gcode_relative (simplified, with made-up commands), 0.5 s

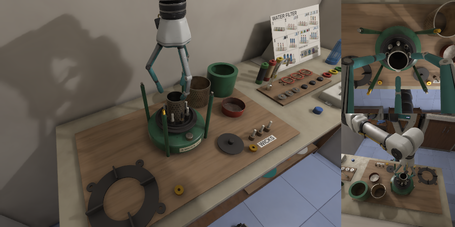R 558 66 1017, 0 0 -100, -50 -87 0, 72, tips 0 -42 199, 37 21 200, -37 21 200. Camera 182 271 1322, 65 -32 -69, -48 -88 -5

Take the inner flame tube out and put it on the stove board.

G91 G1 X-0.1 Y0.4 Z-40.6 A0.0 B0.0 C0.0 S72.4
